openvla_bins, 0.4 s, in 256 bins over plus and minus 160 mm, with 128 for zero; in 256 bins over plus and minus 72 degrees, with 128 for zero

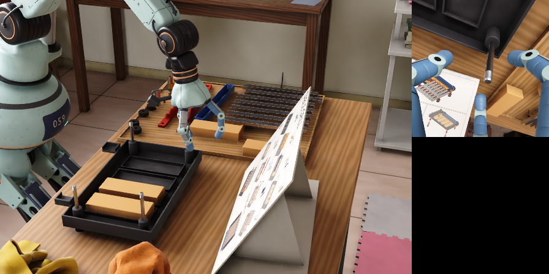R -17 1 1457, 19 91 36, 44 -41 80, 76, tips 0 -46 147, 40 23 146, -40 23 146. Base. Camera 1585, -1 -87 -48

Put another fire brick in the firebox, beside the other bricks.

197 111 161 129 118 130 138 128 128 128 128 128 128 128 128 128 128 128 128
